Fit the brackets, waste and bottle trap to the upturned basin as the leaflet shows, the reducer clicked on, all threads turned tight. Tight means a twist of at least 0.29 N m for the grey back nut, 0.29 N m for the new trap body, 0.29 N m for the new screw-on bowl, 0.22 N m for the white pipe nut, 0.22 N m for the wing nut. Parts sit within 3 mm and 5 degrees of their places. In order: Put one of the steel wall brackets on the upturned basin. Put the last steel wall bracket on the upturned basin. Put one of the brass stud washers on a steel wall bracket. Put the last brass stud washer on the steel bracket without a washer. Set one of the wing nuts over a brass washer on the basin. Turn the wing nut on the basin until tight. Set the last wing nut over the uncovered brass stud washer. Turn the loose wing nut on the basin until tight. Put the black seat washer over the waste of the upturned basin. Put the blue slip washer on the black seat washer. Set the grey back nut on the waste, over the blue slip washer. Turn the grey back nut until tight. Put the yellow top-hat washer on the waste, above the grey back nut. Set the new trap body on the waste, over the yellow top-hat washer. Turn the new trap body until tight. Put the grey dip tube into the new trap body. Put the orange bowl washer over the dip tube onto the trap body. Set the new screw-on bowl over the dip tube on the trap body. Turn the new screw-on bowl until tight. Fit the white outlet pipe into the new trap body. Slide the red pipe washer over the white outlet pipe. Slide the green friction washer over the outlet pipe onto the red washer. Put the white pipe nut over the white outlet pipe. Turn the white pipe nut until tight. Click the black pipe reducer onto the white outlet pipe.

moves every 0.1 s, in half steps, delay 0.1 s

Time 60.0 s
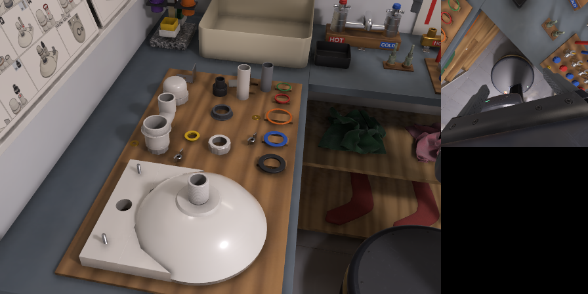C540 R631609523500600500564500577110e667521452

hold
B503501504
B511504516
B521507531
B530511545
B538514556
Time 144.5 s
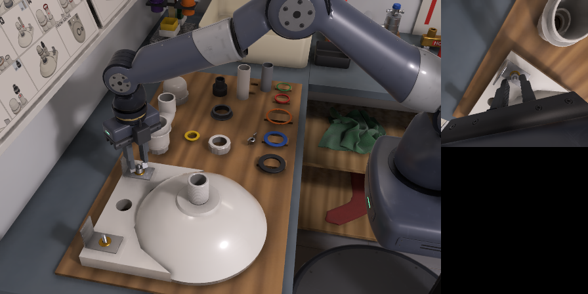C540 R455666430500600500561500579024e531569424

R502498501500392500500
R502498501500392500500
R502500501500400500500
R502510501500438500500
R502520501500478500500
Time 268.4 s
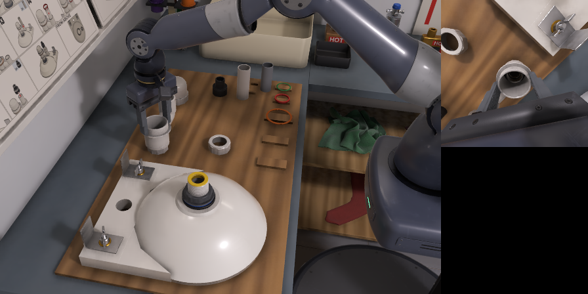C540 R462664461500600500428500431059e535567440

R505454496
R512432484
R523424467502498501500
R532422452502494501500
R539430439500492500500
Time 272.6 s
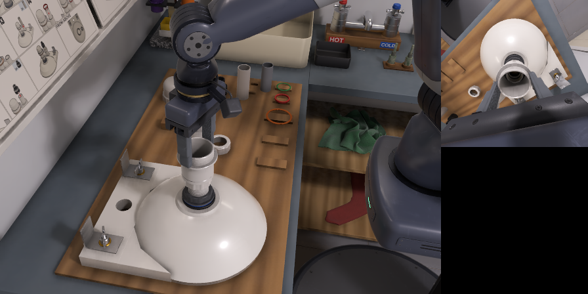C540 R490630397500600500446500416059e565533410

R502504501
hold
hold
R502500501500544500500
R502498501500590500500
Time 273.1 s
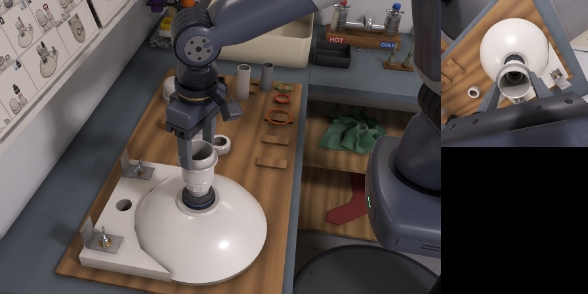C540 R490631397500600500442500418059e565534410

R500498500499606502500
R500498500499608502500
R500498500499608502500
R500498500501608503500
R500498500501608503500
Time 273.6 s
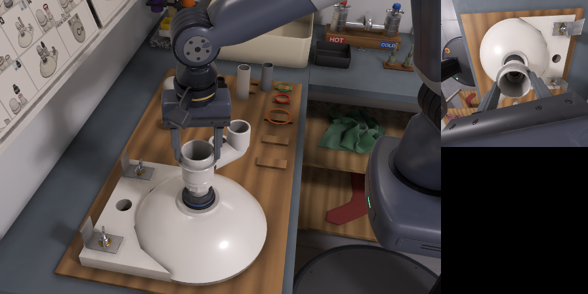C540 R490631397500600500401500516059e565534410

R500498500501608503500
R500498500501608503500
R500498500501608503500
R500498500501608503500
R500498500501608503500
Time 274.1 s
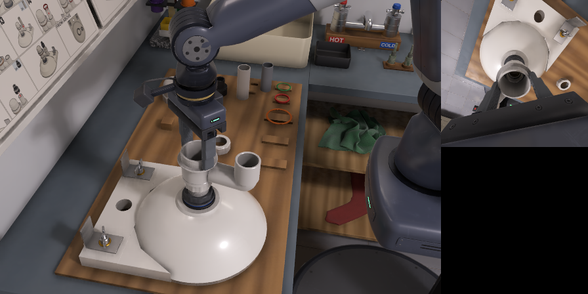C540 R490631397501600500453501588059e564534410

R500498500501608503500
R499498502501608503500
R499498502501608503500
R499498502502608501500
R500498500502608501500
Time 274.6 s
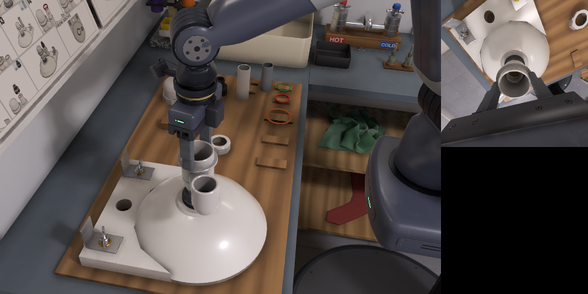C540 R490632397500600499551501586059e565534410

R500498500502608501500
R500498500502608501500
R501498503502608501500
R501498503502608501500
R502498501502608501500
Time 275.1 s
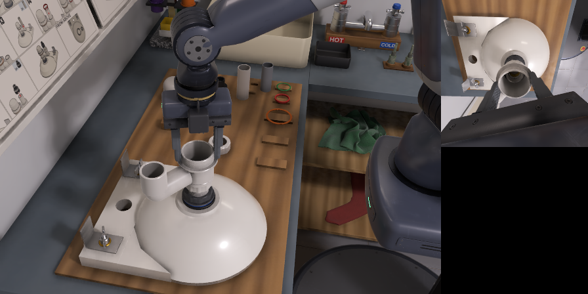C540 R490632398500600499600500501059e565534410

R502498501502608501500
R502498501502606501500
R502498501502608501500
R502498501500602500500
R502498501500562500500
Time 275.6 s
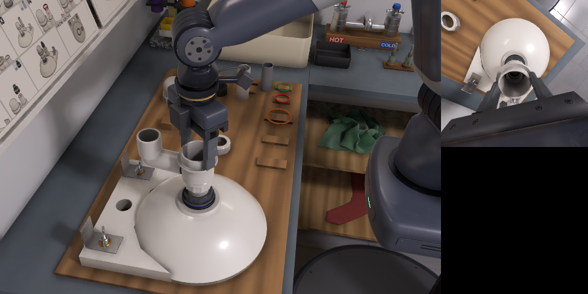C540 R490632398500600500553500415059e565534410

hold
hold
hold
R501500503500500500511
hold
hold
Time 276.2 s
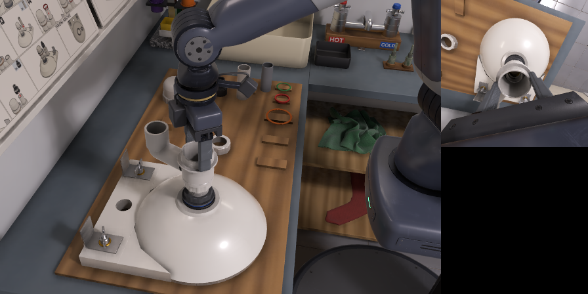C540 R490632398500600500537500407062e565534410

R502498501
R502498501500476500500
R501498498500430500500
R501498498500400500500
R502498501500390500500
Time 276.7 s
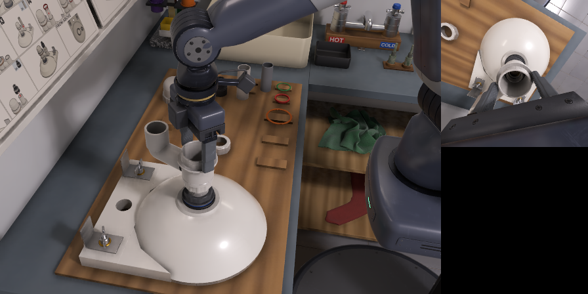C540 R490632397500600500557500418070e565534410

R503498502500388500500
R502500501500390500500
R502500501500388500500
R502498501500388500500
R502498501500388500500
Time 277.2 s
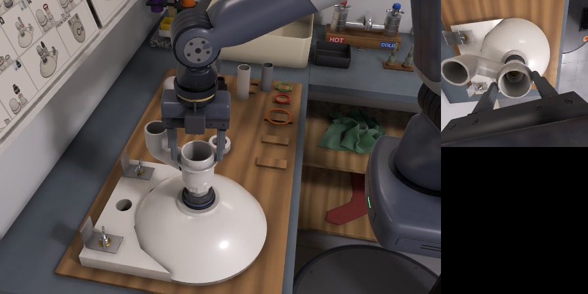C540 R490632397500600500598500519070e565534410

R501498503500390500500
R501498503500390500500
R502498501500390500500
R502500501502388501500
R502500501502388501500
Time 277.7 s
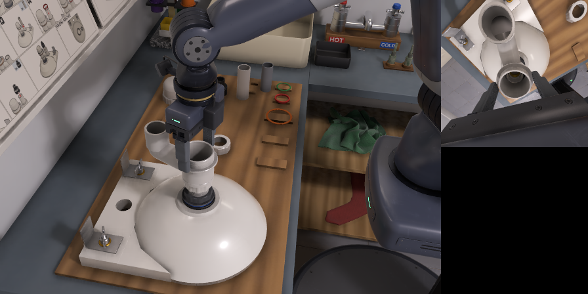C540 R490632397500600500543500590070e565534410

R502498501501386498500
R502498501501390498500
R502498501500390500500
R503498502500390500500
R503498502500388500500
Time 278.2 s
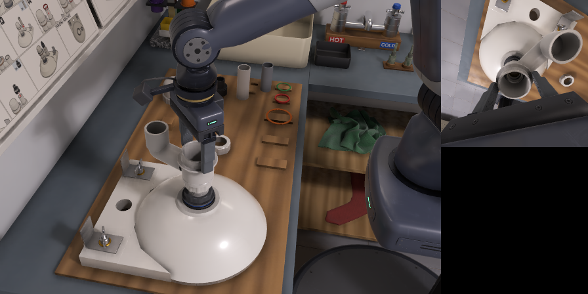C540 R490632397500600500435500576070e565534410

R502500501500388500500
R502498501500388500500
R502498501500388500500
R502498501500390500500
R502500501500388500500
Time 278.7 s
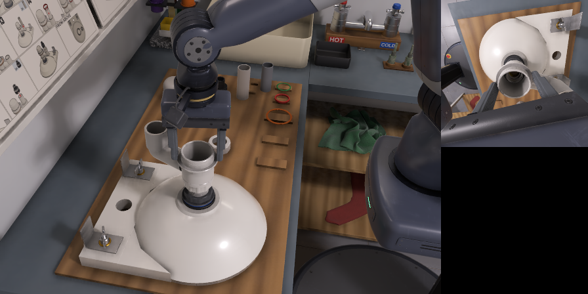C540 R490632397500600500400500493070e565534410

R502500501500390500500
R502498501500388500500
R501498503500388500500
R501498503502388501500
R502498501502414501500
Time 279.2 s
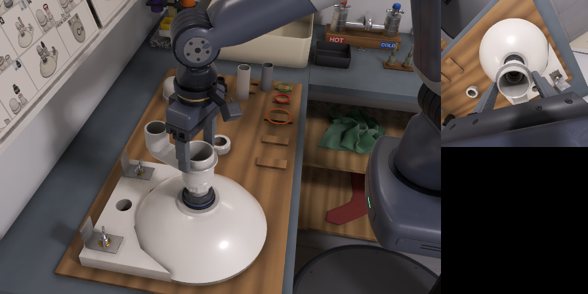C540 R490632398500600500466500406070e565534410

R503498499500456500500
hold
hold
R501498503500502500483
hold
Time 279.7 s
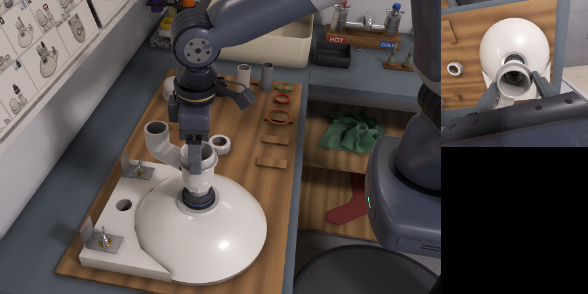C540 R490632397500600500495500400070e565534409

hold
hold
R503500502500524500500
R503500502500570500492
R503500499500600500500
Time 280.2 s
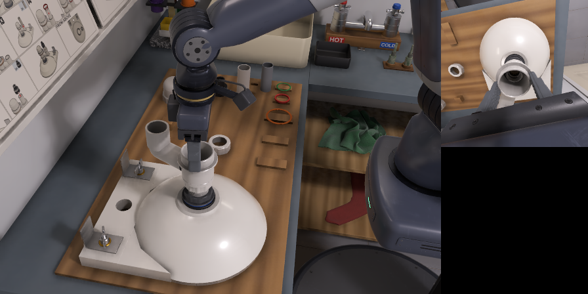C540 R490632398500600500488500401059e565534410

R503500499499610502500
R503500499499608502500
R503500499499610502500
R503500499499612502500
R501500498499610502500
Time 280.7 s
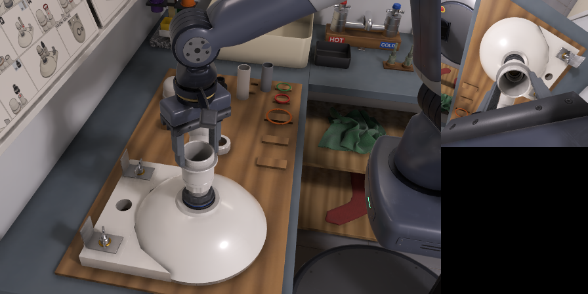C540 R490632398500600500410501457059e564534410

R501500498499608502500
R501500498499610502500
R501500498501610503500
R498500499501610503500
R498500499501608503500
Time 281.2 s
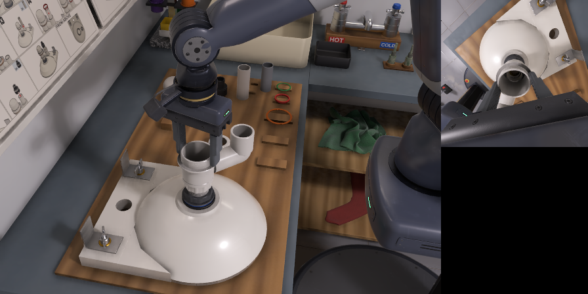C540 R490632398501600500424501565059e564534410

R498500499501610503500
R498500499501612503500
R497500501502610504500
R497500501503610502500
R497500501502610501500
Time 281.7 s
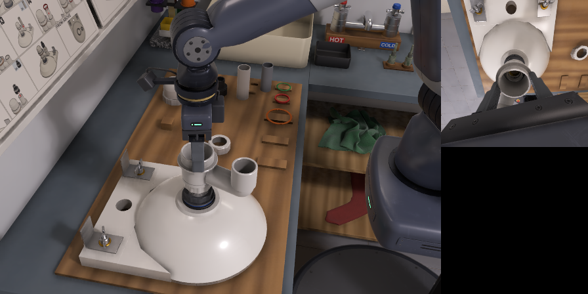C540 R490632397501600499508501600059e565534410

R499500502502610501500
R499500502502610501500
R499500502502610501500
R499500502502610501500
R499500502500610500500
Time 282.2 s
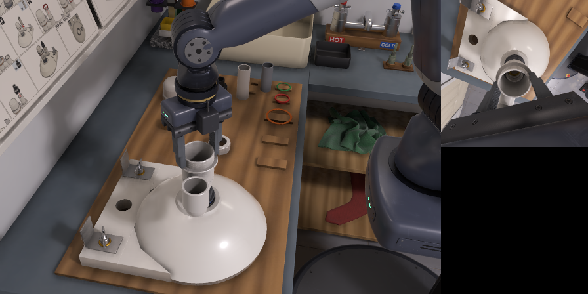C540 R490632397500600500594500533059e565534409

R501500503500610500500
R501500503500612500500
R501500503500612500500
R501500503500608500500
R501500503500608500500
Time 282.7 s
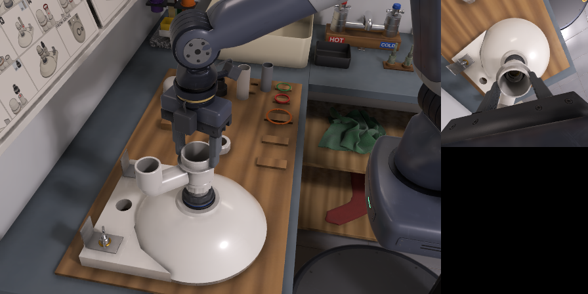C540 R490632397500600500582500443059e564534409

R502500504500584500500
R503500502500542500500
hold
hold
R503500502500500500511
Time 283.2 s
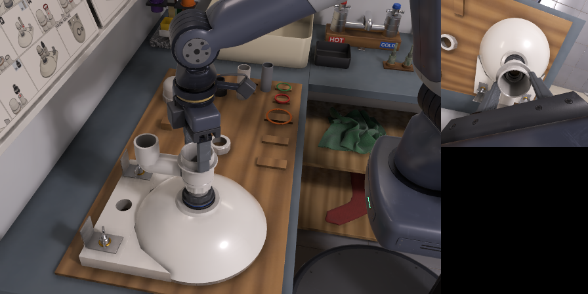C540 R490632397500600500536500407059e564534410

hold
R502498501
hold
R502498501499490502500
R502498501500452500500
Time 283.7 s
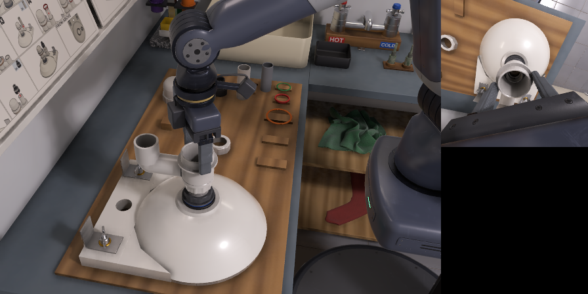C540 R490632397501600500536500407070e564534410

R502498501500412500500
R502500501500394500500
R502498501500392500500
R502498501500390500500
R502498501500390500500
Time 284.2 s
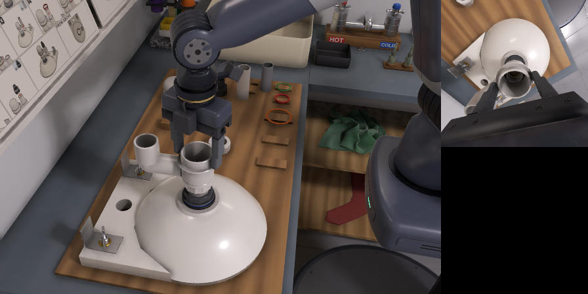C540 R490632397500600500594500467070e564534409

R502498501500388500500
R502498501500386500500
R501500503500388500500
R501500503500388500500
R502498501500390500500
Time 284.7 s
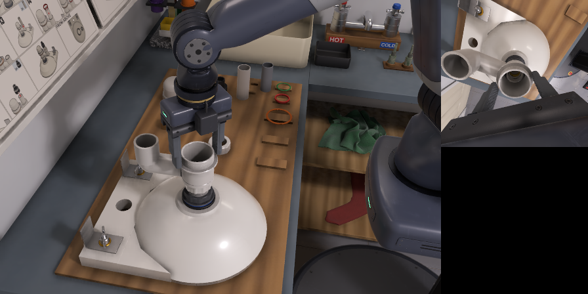C540 R490632397500600500582500557070e565534409

R502498501501390498500
R502498501501388498500
R502500501500390500500
R502498501500390500500
R502498501500388500500
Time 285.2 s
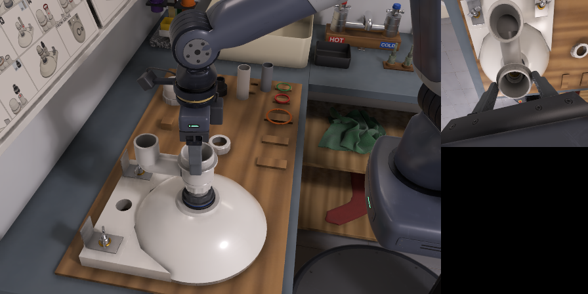C540 R490632397500600500481500598070e564534409

R502498501500390500500
R503500502500390500500
R502500501500388500500
R502498501501390498500
R502498501501388498500
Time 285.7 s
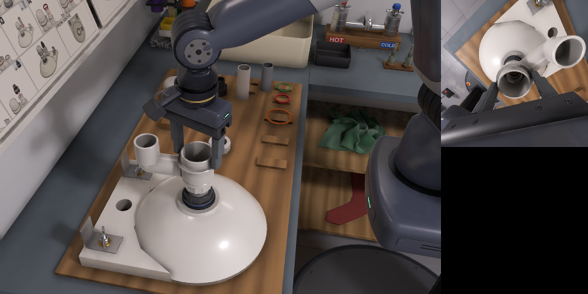C540 R490632397500600500406500533070e564534409

R502498501500388500500
R502498501500390500500
R502498501500388500500
R502500501500390500500
R501500503500390500500
